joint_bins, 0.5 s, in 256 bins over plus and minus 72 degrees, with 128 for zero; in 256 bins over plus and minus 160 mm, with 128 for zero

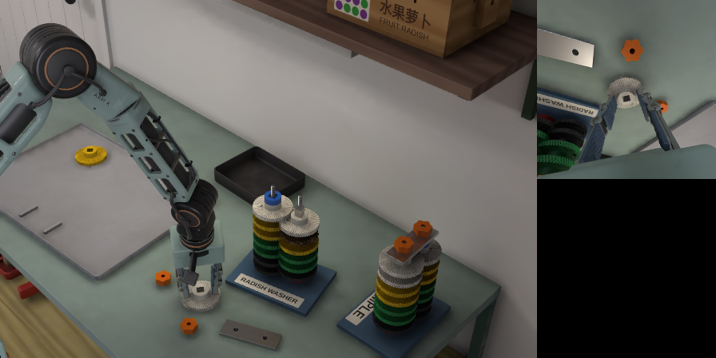R joints 6 45 -12 111 53 29 62, 513 -64 38, 16 22 -96, -83 56 -1, 45. Torso joints 424. Base. Camera -165 -939 1116, 57 57 -59, 71 -70 0

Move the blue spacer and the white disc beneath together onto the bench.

120 116 119 132 122 135 144 84 128 128 128 128
